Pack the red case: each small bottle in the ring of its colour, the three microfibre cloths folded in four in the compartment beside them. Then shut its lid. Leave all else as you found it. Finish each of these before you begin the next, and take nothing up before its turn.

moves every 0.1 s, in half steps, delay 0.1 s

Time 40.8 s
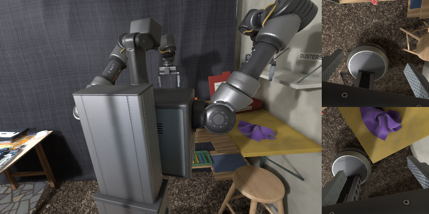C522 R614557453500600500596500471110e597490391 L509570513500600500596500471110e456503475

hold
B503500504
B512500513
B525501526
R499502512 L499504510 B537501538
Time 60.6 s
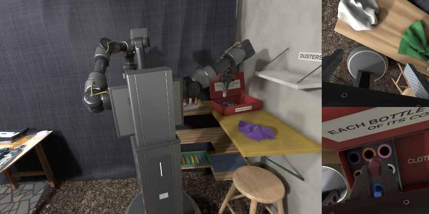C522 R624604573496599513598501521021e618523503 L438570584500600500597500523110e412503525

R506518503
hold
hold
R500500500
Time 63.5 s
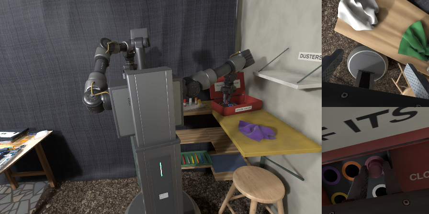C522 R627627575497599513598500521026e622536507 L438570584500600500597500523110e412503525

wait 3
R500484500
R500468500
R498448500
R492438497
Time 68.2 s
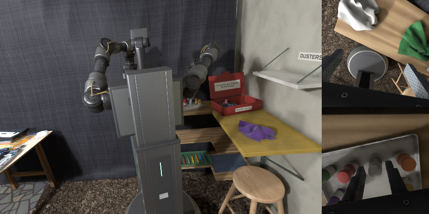C522 R558627602497599513598500521036e588523550 L438570584500600500597500523110e412503525

R500498500
hold
R500500500500500500477
hold
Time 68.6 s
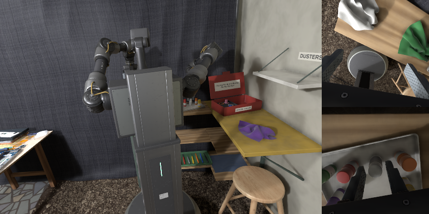C522 R558627602497599513598500521036e588523550 L438570584500600500597500523110e412503525

hold
hold
hold
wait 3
R500480500
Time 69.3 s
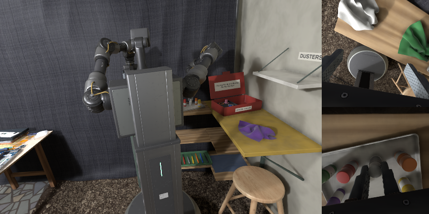C522 R557627602497599513598500521021e588523550 L438570584500600500597500523110e412503525

R500460500
R498432500
R500416498
R500408498
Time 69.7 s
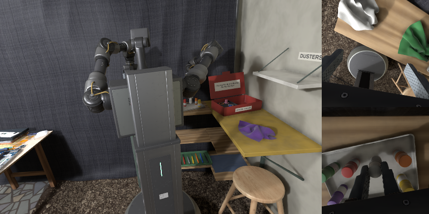C522 R558620602497599513598500521021e588519547 L438570584500600500597500523110e412503525

R505416491
R523444462
R540472434
R553492414
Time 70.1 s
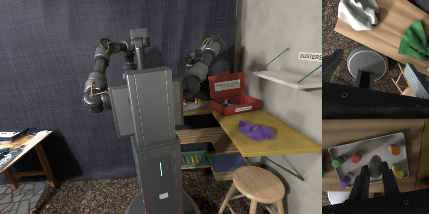C522 R559603599497599513598500521021e590511539 L438570584500600500597500523110e412503525

R557498408
R557500408
R555500408
R557500408e563534409
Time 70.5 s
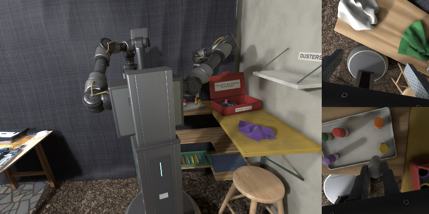C522 R571602581497599514598500521021e605514522 L438569584500600500597500523110e412503525

R559500410e558536406
R566502423e537516408
R574502438e524506414
R585500460e517506426
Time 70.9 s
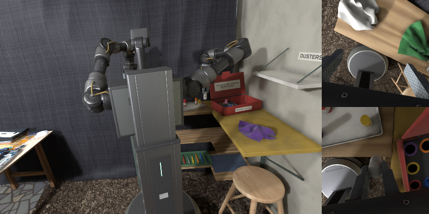C522 R582603564496599514598501521021e617520504 L438569584500600500597500524110e412503525

R593500479e513510445
R603500494e507506463
R608500503e503500478
R610500505
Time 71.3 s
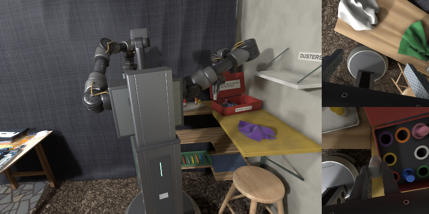C522 R601603559496599513598501521021e620522491 L438570584500600500597500524110e412503525

R608502505
R604504505
R592510505
R560520505
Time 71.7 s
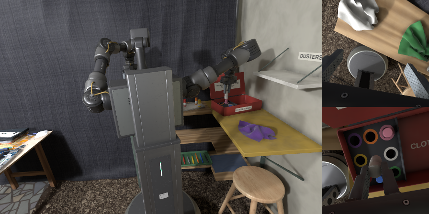C522 R623603559496599513598501521021e620522490 L438570584500600500597500523110e412503525

R524526503
R504518502
R500506500
hold
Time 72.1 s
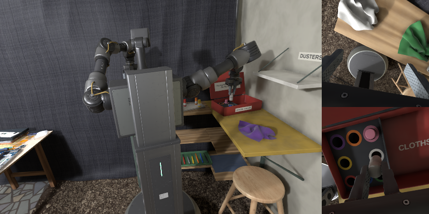C522 R630608560497599513598500521021e621525491 L438570584500600500597500523110e412503525

hold
hold
R500508500
R498518500
R498530500
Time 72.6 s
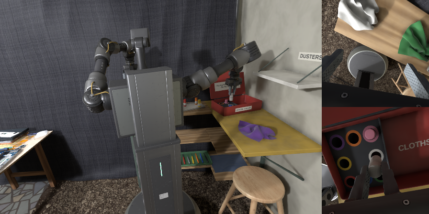C522 R631608560497599513598500521021e621525491 L438570584500600500597500523110e412503525

R500536498
R500534498
R500530500
R498526500
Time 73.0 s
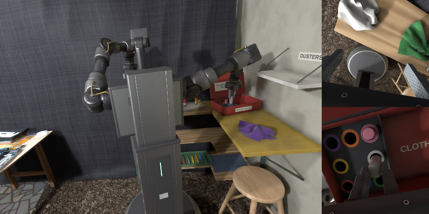C522 R631615560497599513598500521021e623529492 L438570584500600500597500523110e412503525

R500526498
R500526500
R500526500
R498526500
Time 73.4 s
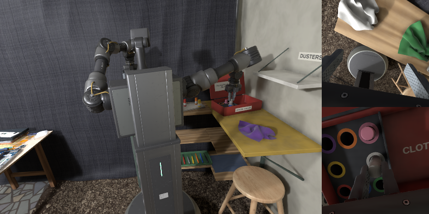C522 R631620560497599513598500521021e624532493 L438570584500600500597500523110e412503525

R498524500
R500520500
R500514500
R500508498
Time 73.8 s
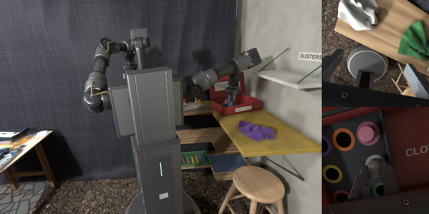C522 R630625560497599513598500521021e625534494 L438570584500600500597500523110e412503525

hold
hold
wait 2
R500500500500500500510
R500500500500500500505
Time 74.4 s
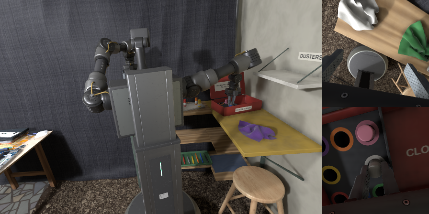C522 R630627560497599513598500521021e625535494 L438570584500600500597500523110e412503525

hold
hold
hold
hold
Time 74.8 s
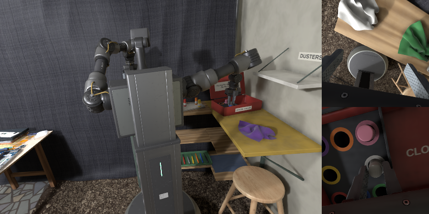C522 R631627560497599513598500521026e625535494 L438570584500600500597500523110e412503525

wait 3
R500484500
R500466500
R498446500
R492436499
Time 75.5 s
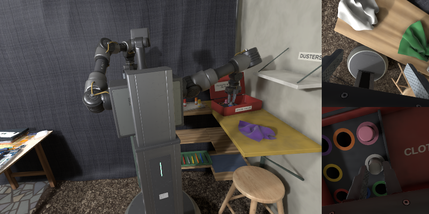C522 R631622560497599513598500521026e624533493 L438570584500600500597500523110e412503525

R468446498
R438468497500500500504
R410486495
R398494494500500500506
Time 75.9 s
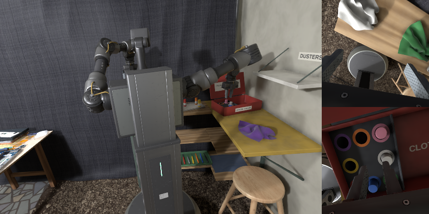C522 R622613560498599513598500521028e623528491 L438570584500600500597500523110e412503525

R392498495
R390500495
R392500497
R395500501500500502504e493494543
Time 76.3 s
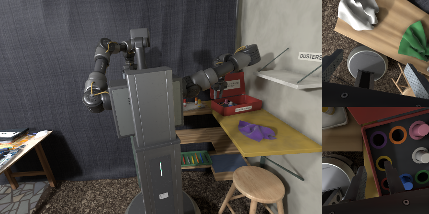C522 R600613558498599514598499521032e623529493 L438570584500600500597500524110e412503525

R396502512e484488563
R399502522e477484578
R403504537e465476590
R409504550e448458594
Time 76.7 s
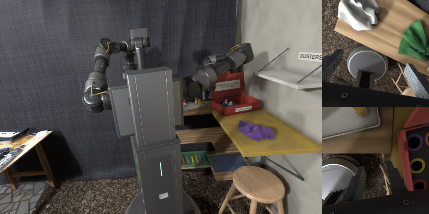C522 R580613561498599513598499521036e620527505 L438569584500600500597500523110e412503525

R412506560
R411506566
R411506570
R413506568
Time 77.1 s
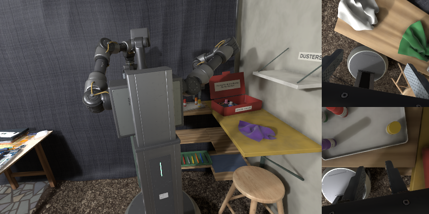C522 R562614573498599513598499521036e606518525 L438570584500600500597500523110e412503525

R413506568
R413506568
R413506570e429512574
R417506567e445534570
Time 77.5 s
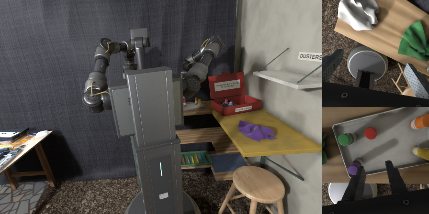C522 R544615587498599513598499521036e588512542 L438570584500600500597500523110e412503525

R431504556e455530555
R449504542e463520540
R473500521e481512520
R491500507e495506505
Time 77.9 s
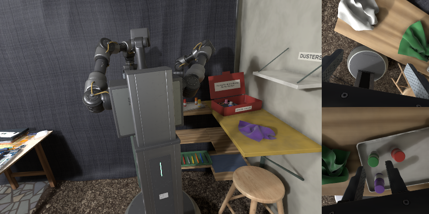C522 R532616597497599513598500521036e578518554 L438570584500600500597500523110e412503525

hold
hold
hold
R498518500
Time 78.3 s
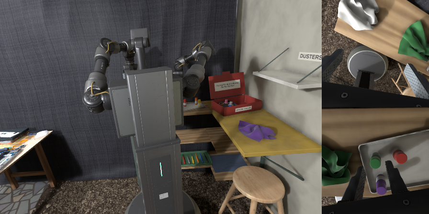C522 R531616597497599513598500521036e577518555 L438570584500600500597500524110e412503525

R500538500
R500552500
R500550500
R500532500
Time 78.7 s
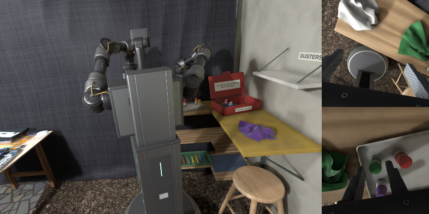C522 R531624597497599513598500521036e576522557 L438570584500600500597500524110e412503525

hold
hold
hold
hold
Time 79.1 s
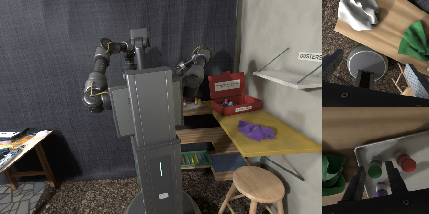C522 R531627597497599513598500521036e576524559 L438569584500600500597500523110e412503525

R500500500500500500477
hold
hold
hold
